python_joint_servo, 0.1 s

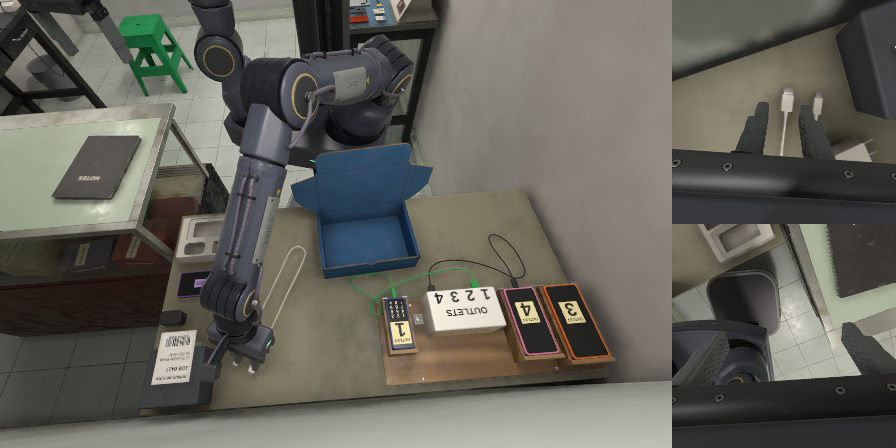R joints 62 -26 42 100 -1 92 -22, 281 -299 441, 0 0 -100, 0 -100 0, 110. L joints -27 75 -35 58 16 37 1, 691 59 82, 35 -2 -94, -8 -100 0, 29. Torso joints 573. Base. Camera 700 273 742, -47 -15 -87, -25 97 -4
right.servo_j([1.079, -0.458, 0.732, 1.752, -0.024, 1.604, -0.382])
right.gripper.move(0.110)
left.servo_j([-0.479, 1.303, -0.606, 1.012, 0.275, 0.646, 0.026])
left.gripper.move(0.029)
torso.move(0.573)
base.move(0.000, 0.000, 0.000)

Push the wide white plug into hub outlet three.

right.servo_j([1.078, -0.458, 0.731, 1.753, -0.024, 1.605, -0.383])
left.servo_j([-0.451, 1.360, -0.578, 0.995, 0.277, 0.572, 0.003])
